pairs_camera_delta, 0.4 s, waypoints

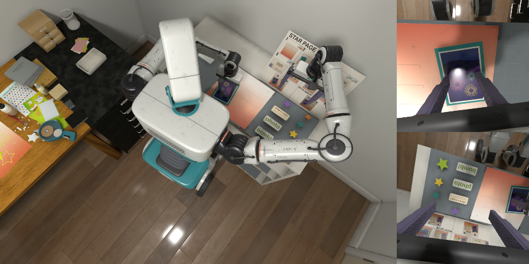R 421 -167 961, -1 31 95, -85 -51 16, 128. L 157 -245 1253, 0 31 95, -87 -47 15, 65. Base. Camera 1152, 1 -32 -95

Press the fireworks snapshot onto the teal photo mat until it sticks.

R: position x=+0 y=+1 z=+0 | L: position x=+0 y=+1 z=+3 rotation rx=-0.1 ry=-0.3 rz=-0.8 grip=-13 | base forward=+0 left=+0 turn_left=+0.0
